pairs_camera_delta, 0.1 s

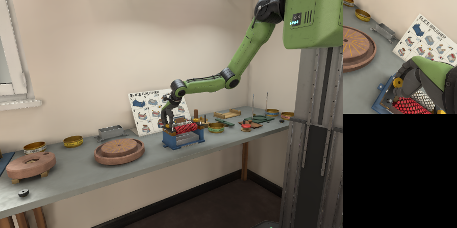R -16 56 1054, 8 98 19, -53 -12 84, 30, tips 14 25 125, 24 69 125, 6 70 125, -10 42 56. Base. Camera 438, -5 -97 -25

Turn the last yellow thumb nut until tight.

position x=+1 y=+1 z=+0 rotation rx=+4.5 ry=-28.4 rz=-3.2 grip=+1 thumb thumb_x=+0 thumb_y=-2 thumb_z=+0 index index_x=+0 index_y=-1 index_z=+0 middle middle_x=+0 middle_y=-1 middle_z=+0 ring ring_x=+0 ring_y=-1 ring_z=+6 | base forward=+0 left=+0 turn_left=+0.0
